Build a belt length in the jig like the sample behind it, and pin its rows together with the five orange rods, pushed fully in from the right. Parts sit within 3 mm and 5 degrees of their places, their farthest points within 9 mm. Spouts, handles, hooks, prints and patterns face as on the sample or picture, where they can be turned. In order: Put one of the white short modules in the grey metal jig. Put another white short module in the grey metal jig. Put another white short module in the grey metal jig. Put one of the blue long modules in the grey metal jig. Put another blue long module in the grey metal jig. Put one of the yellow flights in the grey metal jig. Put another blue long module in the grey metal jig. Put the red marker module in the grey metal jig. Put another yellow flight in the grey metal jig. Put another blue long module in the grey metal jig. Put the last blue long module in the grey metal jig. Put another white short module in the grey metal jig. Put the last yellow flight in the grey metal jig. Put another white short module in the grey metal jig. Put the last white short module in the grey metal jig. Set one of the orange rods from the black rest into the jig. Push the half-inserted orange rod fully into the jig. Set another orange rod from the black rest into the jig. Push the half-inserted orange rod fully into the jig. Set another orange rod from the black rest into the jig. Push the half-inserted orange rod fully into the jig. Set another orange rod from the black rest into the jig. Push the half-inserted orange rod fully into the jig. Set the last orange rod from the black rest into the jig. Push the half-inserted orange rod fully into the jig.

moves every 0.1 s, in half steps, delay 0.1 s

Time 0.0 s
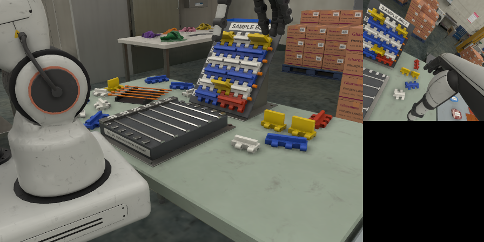C522 R538520443500600500585500552136t521485675i530648677m506649678r482650673l460647646e427444363

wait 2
Ri501500500m501500500r500485502l500497502
Ri503500500m502500500r501441491l502469509
Ri503500500m503500500r502416458l509424494
Rr503430424l510414454
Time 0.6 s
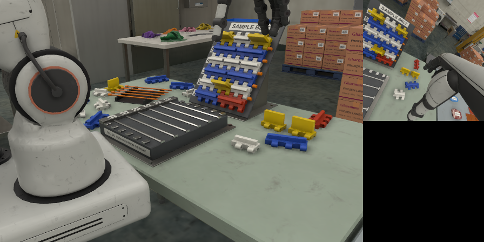C522 R538520443500600500585500552136t521485675i532648677m507649678r483608670l462626654e427444363

Rr501468434l507445436
Rr501494465l501486451
Ri501500500r501500492l500501482
Ri501498501r501500497l501502491
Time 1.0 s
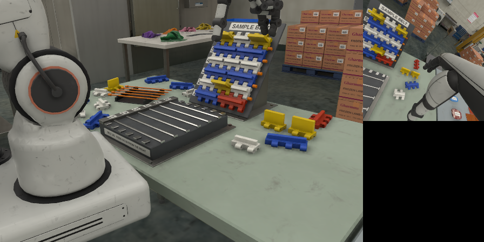C522 R538520443500600500585500552136t521484675i533648677m509649678r485557596l469555591e427444363

R507506504t500506501i500491501m500494500
R520514513t500511502i500486501m500488500
R525540517500492500500t500512501i500488500m500488500l500500499
R519576515500480500500t500513500i500490499m500488500
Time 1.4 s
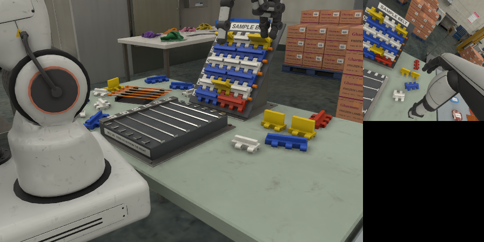C522 R541524445500600500584500555121t521495677i534634678m509638678r486557593l470556585e432443366

R512600508501474499500t500510500i500489500m500488500
R506606503503472500500t500511500i500488500m500488500
R503606500503470500500t500512500i500487500m500488500
R501602499501470499500t500511500i500488500m500488500
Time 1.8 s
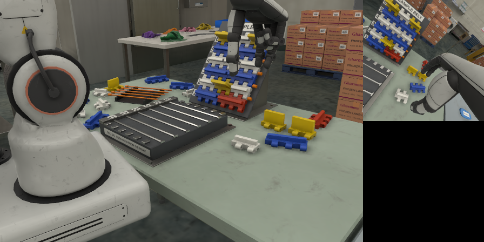C522 R543544447499600500572501569096t522507677i534622678m509625678r486557593l469556585e438442371

R500586497503478497500t500510500i500488500m500488500
R498572496t500510500i500488500m500488500
R497546497503498500500t500510500i500488500m500488500
Rt500510500i500488500m500488500
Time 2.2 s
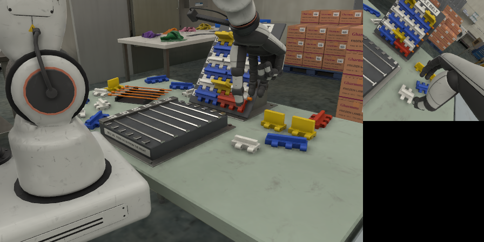C522 R543563447500600500562500578063t521522677i533604678m509608678r486557593l469556585e450442377

Rt500510500i500488500m500488500
Rt500510500i500495500m500488500
Rt500511500i500495500m500495500
Rt500506500i500499500
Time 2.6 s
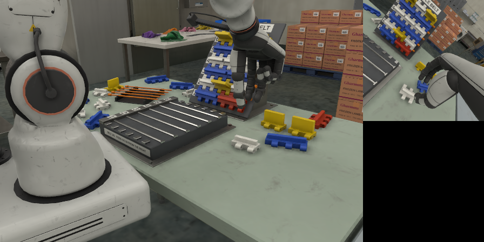C522 R543563447500600501562499578039t522534677i534594678m509594678r486557593l469556585e450442377

Rt500507498i500493499m500496499r500501499l501500499
Rt500502500i500499500m500497500r500500501l501500500
Rt500504499i500498499m500498499r500500501
Rt501515497i499494499m500494498r500500497l500500497
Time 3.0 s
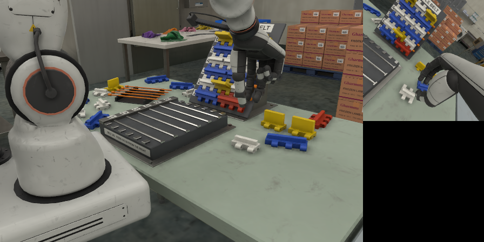C522 R543563447500600501562499578030t522539676i534590678m509592678r486557593l470556585e450442377

Rt500502500i500501500m501500500r500501500l500499500
Rt500505499i500498500m500497500r500501499l500500499
Rt499493502i501505501m500503501r500500502l500500502
R500508500m500502501e500510500
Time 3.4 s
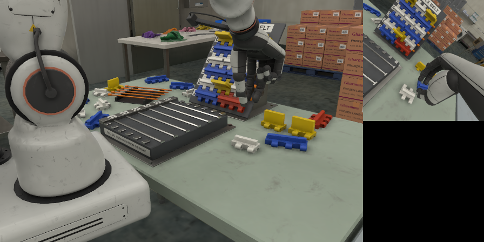C522 R543563447500600501562499578022t522546675i533589677m509589677r486557593l470555584e450442377

R500522500e500524500
R499538499i500501500e501536501
R500550497e506540503
R500548497e504540501
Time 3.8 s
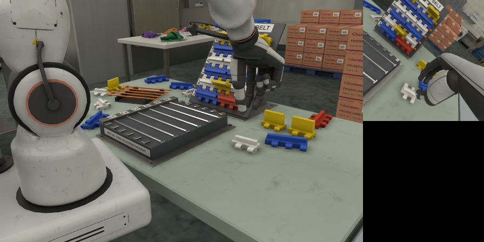C522 R543571447500600501562499578029t521542676i534592678m509591678r486557594l469555585e451449377

R499540499e500540500
R499536499e499540499
R499538499e499540499
R500536500e499540499
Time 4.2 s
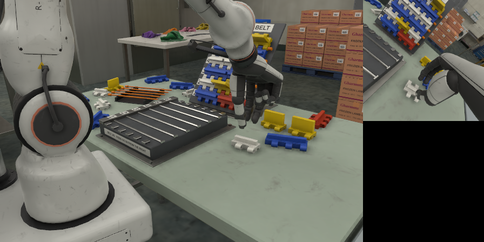C522 R543580447500600501562499578029t521542677i534592678m509591678r486557594l469555585e451458377

R500528500e493540496
Re493526496
R499500499
hold
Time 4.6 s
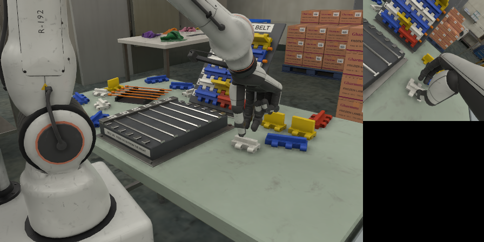C522 R543583447500600501562499578029t521542677i534592678m509591678r486557594l469555585e449464377

hold
hold
R501500499
R504502496
R505504494499500499500
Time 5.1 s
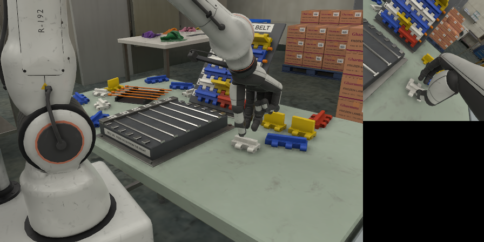C522 R544584446500600501562499578029t521542677i534592678m509591678r486557594l469555585e450464377

R504506496
R503508497
R501510499
R499512499
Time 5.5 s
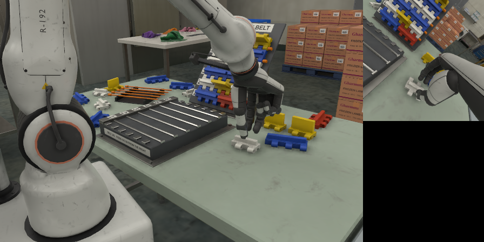C522 R544585446501600500562499578029t521542677i534592678m509591678r486557594l469555585e451464377

R499510499
R500510500
R500510500
R499510499
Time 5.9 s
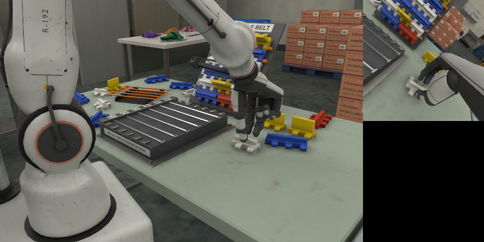C522 R544588446501600500562500578029t521542677i534592678m509591678r486557594l469555585e453464378

R499510499
R500510497
R500510497
R500510500
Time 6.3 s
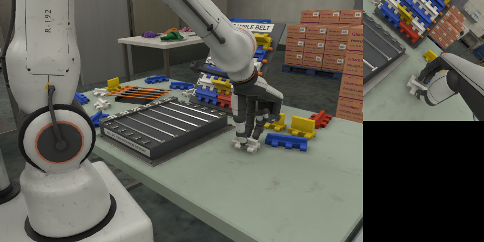C522 R544590446501600500562500578029t521542677i534592678m509591678r486557594l469555585e454464379

R500510500
R499498499
Rm500502501
Rm500502501
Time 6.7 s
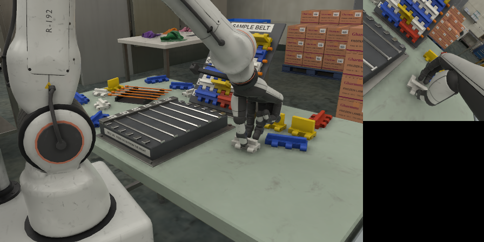C522 R545591446501600500562499578029t521542677i534592678m509591678r486557594l469555585e455464379

Rm500501500
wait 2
R499498499t500504500i500497500m500496500
R499496499503500500500t500505500i500496500
R499496499i500495500m500495500
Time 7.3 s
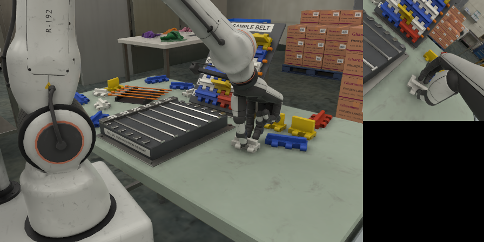C522 R544591446501600501562499578023t521544677i534589678m509589678r486557594l469555585e454464379

Rt500504500i500495500m500495500
R499500499t500504500i500495500m500495500
R499502499t500504500i500495500m500495500
Rt500504500i500495500m500495500
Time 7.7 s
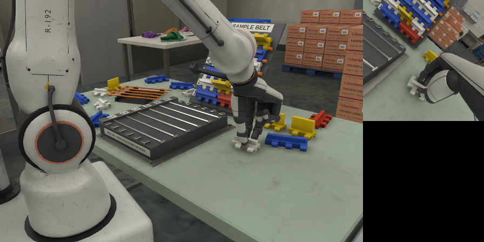C522 R544591446501600501562498578014t521549677i534584678m509584678r486557594l469555585e454464379

Rt500504500i500495500m500495500
Rt500499500i500495500m500495500
Rt500504498i499498499m500499499l501500499
Rt501512496i499496498m499497497r500501496l501501497
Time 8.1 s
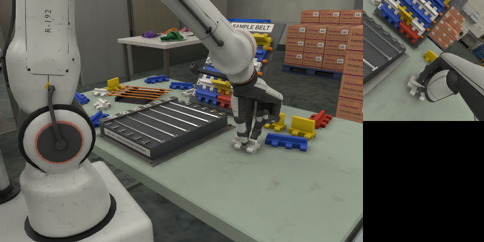C522 R544591446501600501562498578009t521549677i534579678m509579678r486557594l470555585e454464379

Rt502520493i498495497m499495496r500500496l501501496
Rt502519494i498493497m499493496r500500496l501501496
Rm500492497r500500496l501501496
R500498500r500500496
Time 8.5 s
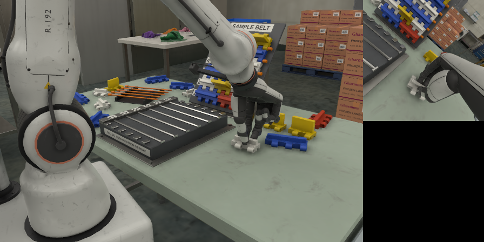C522 R544591446501600501562498578006t521552676i533580678m508580677r486557589l470557580e454464379

R500490500r500501496l500501497
R499480499i499492497r500501496l500501497
R492460503
R481446512t502516495m499492496r499501496l500501497
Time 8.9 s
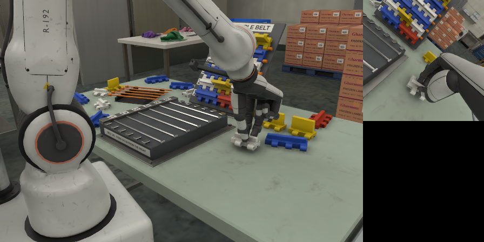C522 R544588446501600501562498578006t521553676i533580678m509580678r486558584l470558576e453464378

R460442529500502500500
R438448544500504500500r499501497l500501497
R424460553500504500500
R422474556500506500500r500502498
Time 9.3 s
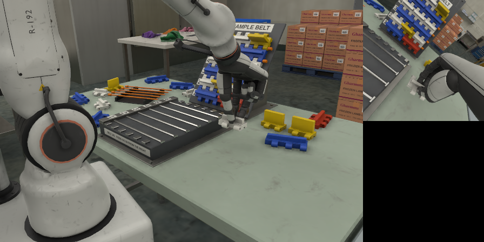C522 R531575455502600501564498577006t521552676i534580677m509580677r486559580l469559573e440463371

R420484557501506501500
R423490554501504501500
R425490556501504501500
R425490556501506501500
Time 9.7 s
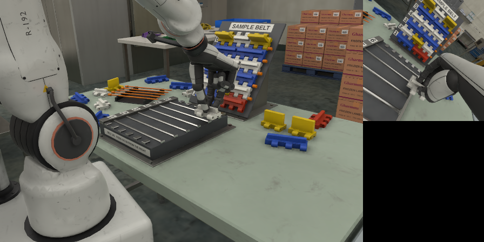C522 R517573466502600501567497575006t521552676i534580677m509580677r486560579l469559572e437464367

R422492556501506501500
R420492557503504500500
R418492560503504500500
R418494560501506501500
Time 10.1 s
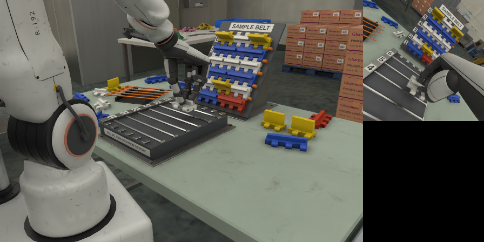C522 R497571481504600502570496571006t521552676i534580677m509580677r486560579l469559572e440464365

R422500556
R429506551503502503500
R444512541503502503500
R463518526
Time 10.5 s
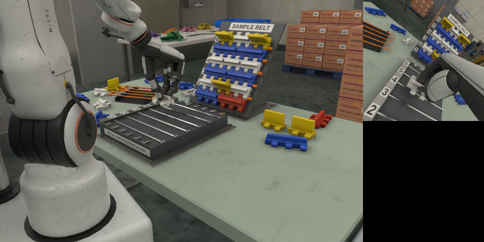C522 R481572492504600503572495569006t521552676i534580677m509580677r486560579l469559572e443463372

R481516512
hold
hold
hold
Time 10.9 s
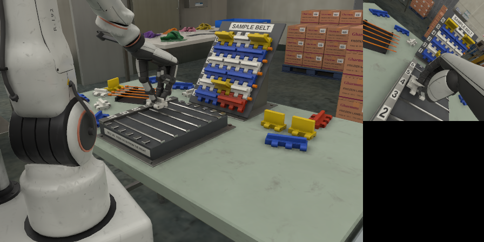C522 R478574494503600503572496569006t521552676i534580677m509580677r486560579l469559572e444463375

R500500497
hold
hold
R501502499
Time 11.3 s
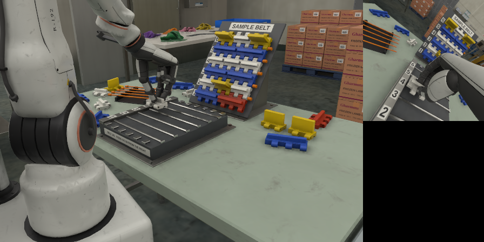C522 R478574494503600503572496569006t521552676i534580677m509580677r486560579l469559572e444463375

R499506499
R499508499
R500508497
R500508497
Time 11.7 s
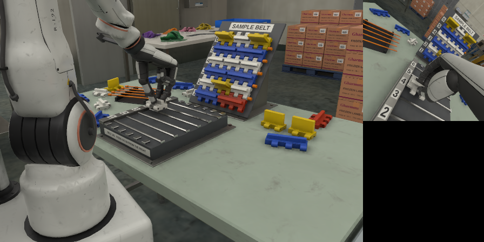C522 R478576494503600503572496569006t521552676i534580677m509580677r486560579l469559572e444463376

R501508499
R501508499
R500510497500502500500
R500510497
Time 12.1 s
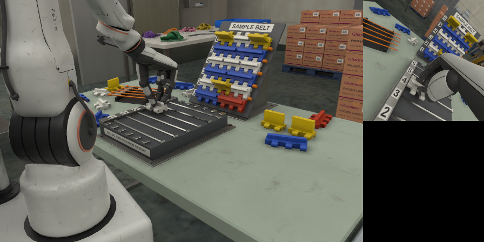C522 R478578494503600503572496569006t521552676i534580677m509580677r486560579l469559572e444463377

R501508499
R501506499
R500506497
R500504497
